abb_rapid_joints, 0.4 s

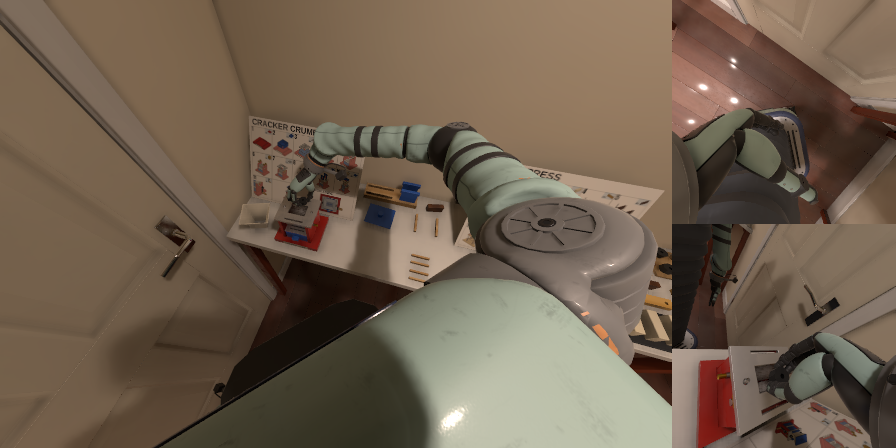R joints 56 48 -67 78 124 -63 -45, 479 -152 1021, 0 0 -100, 5 100 0, 17, tips 13 24 104, 18 53 105, 3 54 105. L joints -7 9 -22 31 92 -17 68, 160 205 618, 53 -68 -51, 27 -43 86, 81, tips 13 10 103, 18 -89 104, 3 -90 105. Torso joints 444. Base. Head -29 57. Camera 53 -34 1563, 47 -26 -84, -48 -88 0
T_ROB_R: MoveAbsJ [55.9,48.1,-67.5,78.2,124.4,-62.7,-44.7], vmax, fine, tool0;
T_ROB_R: g_MoveTo 17.0;
T_ROB_R: Set_thumb [12.8,23.8,104.0];
T_ROB_R: Set_index [18.4,52.5,105.2];
T_ROB_R: Set_middle [3.3,54.2,105.1];
T_ROB_L: MoveAbsJ [-6.9,8.9,-22.0,31.3,92.1,-17.3,67.5], vmax, fine, tool0;
T_ROB_L: g_MoveTo 80.6;
T_ROB_L: Set_thumb [12.7,10.4,103.3];
T_ROB_L: Set_index [17.8,-89.1,104.2];
T_ROB_L: Set_middle [3.4,-89.6,105.2];
Set_torso [443.7];
Set_base [0.0,0.0,0.0];
Set_head [-28.6,57.2];

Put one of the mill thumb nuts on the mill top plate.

T_ROB_R: MoveAbsJ [62.2,32.1,-65.7,54.1,133.9,-80.0,-59.0], vmax, fine, tool0;
T_ROB_R: g_MoveTo 2.4;
T_ROB_R: Set_thumb [13.0,37.9,100.0];
T_ROB_R: Set_index [17.4,43.7,102.3];
T_ROB_R: Set_middle [3.7,48.5,103.1];
T_ROB_L: MoveAbsJ [-7.0,8.9,-22.0,31.4,92.1,-17.4,67.5], vmax, fine, tool0;
T_ROB_L: Set_thumb [12.7,10.3,103.3];
